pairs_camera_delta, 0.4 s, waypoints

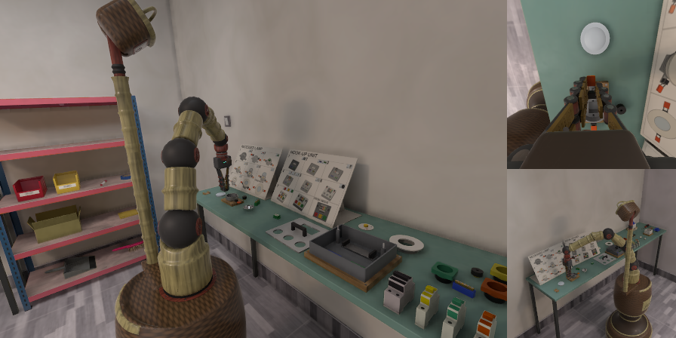R -163 104 1394, 7 97 23, 81 -19 56, 14. Base. Camera 484, -7 -97 -23

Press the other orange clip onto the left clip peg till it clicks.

position x=+6 y=+12 z=+0 rotation rx=-0.1 ry=+0.6 rz=+0.2 grip=-8 | base forward=+0 left=+0 turn_left=+0.0
